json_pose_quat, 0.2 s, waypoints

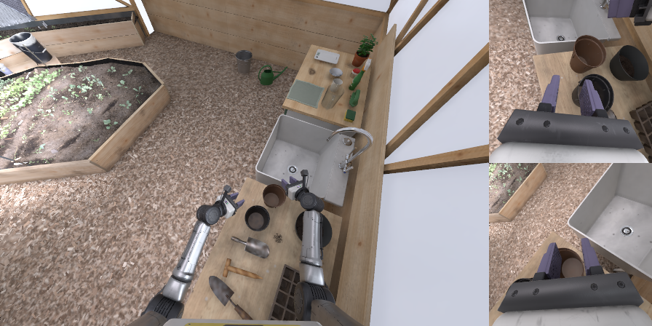R 500 -211 228, 73 38 -57, 37 -92 -13, 36. L 407 34 225, 49 -66 -57, -74 -66 14, 36. Base. Head 1 64. Camera 222 1 1005, 44 1 -90, 2 -100 0
{"right": {"position": [0.500, -0.211, 0.228], "rotation": [0.146, -0.875, -0.136, -0.442], "gripper": 0.036}, "left": {"position": [0.407, 0.034, 0.225], "rotation": [0.243, 0.821, -0.332, 0.396], "gripper": 0.036}, "base": [0.000, 0.000, 0.000], "head": [0.015, 1.116]}

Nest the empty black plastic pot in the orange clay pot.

{"right": {"position": [0.467, -0.223, 0.195], "rotation": [0.159, -0.870, -0.155, -0.439]}, "left": {"position": [0.379, -0.009, 0.200], "rotation": [0.273, 0.794, -0.393, 0.376]}, "head": [0.017, 1.113]}
